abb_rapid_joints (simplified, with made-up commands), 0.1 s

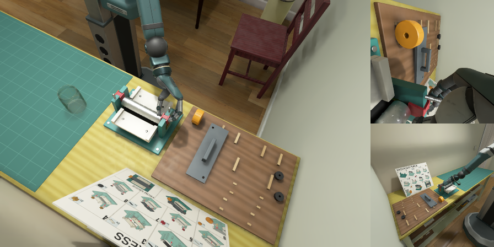R joints 43 39 103 -22 -64, 542 -482 133, 4 -78 -62, 100 5 1, 34, tips 22 23 125, 22 70 127, 4 74 125. Torso joints 694. Base. Camera 727 -799 790, -14 44 -89, 88 47 9
MoveAbsJ [43.1,38.6,102.8,-22.0,-63.9], v10, fine, tool0;
g_MoveTo 33.9;
Set_thumb [22.3,22.9,125.3];
Set_index [22.4,69.9,127.5];
Set_middle [4.0,73.7,125.2];
Set_torso [694.4];
Set_base [0.0,0.0,0.0];

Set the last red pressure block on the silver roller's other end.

MoveAbsJ [41.7,37.7,96.4,-11.9,-60.6], v500, fine, tool0;
g_MoveTo 35.1;
Set_thumb [24.0,20.7,124.7];
Set_index [23.7,67.0,127.8];
Set_middle [4.0,73.0,125.2];
